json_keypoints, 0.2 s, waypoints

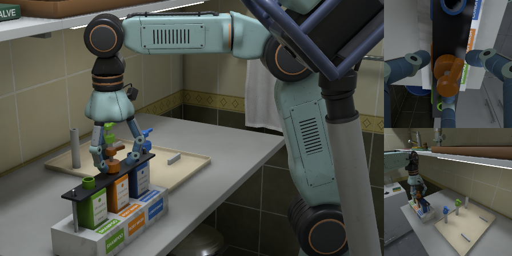R 417 33 1012, -1 0 -100, -63 78 0, 47, tips 0 -32 146, 27 16 147, -27 16 146. Base. Camera 207 1044 1428, 5 -95 -32, -100 -5 0
{"arm": {"points": [418.1, 33.7, 1132.2, 438.4, 7.3, 1012.2, 396.0, 59.4, 1012.3], "thumb": [0.0, -31.5, 146.4], "index": [27.2, 15.8, 146.9], "middle": [-27.3, 16.1, 146.4]}, "base": [0.0, 0.0, 0.000]}

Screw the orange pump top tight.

{"arm": {"points": [418.2, 33.6, 1132.3, 431.0, 16.3, 1012.2, 403.6, 50.0, 1012.3], "thumb": [0.0, -19.0, 146.4], "index": [15.8, 9.0, 146.4], "middle": [-16.9, 9.8, 146.4]}, "base": [-0.1, 0.4, 0.000]}
